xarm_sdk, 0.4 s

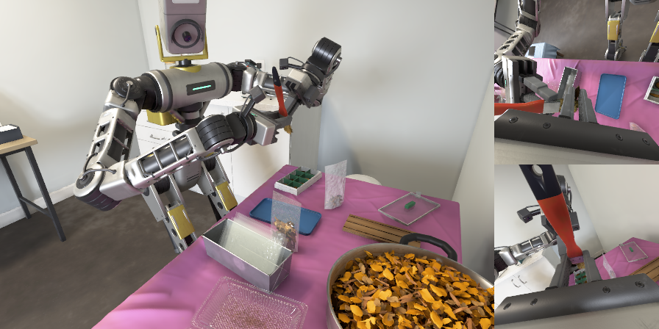R 449 -31 326, 6 100 -7, 97 -8 -25, 25. L 418 9 306, -25 -60 -76, -10 80 -60, 9. Base. Camera 845 -591 520, -62 66 -42, 74 67 -4
right.set_servo_cartesian([448.9, -30.7, 325.8, -106.1, -75.0, 12.2])
right.set_gripper_position(192)
left.set_servo_cartesian([417.8, 9.3, 306.3, -141.8, -14.7, 175.6])
left.set_gripper_position(70)
base.move(0.0, 0.0, 0.0)

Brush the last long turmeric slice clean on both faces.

right.set_servo_cartesian([448.9, -31.9, 327.5, -106.2, -75.0, 12.3])
right.set_gripper_position(117)
left.set_servo_cartesian([417.9, 9.5, 306.3, -141.8, -14.7, 175.6])
left.set_gripper_position(66)
base.move(0.1, 0.0, 0.0)
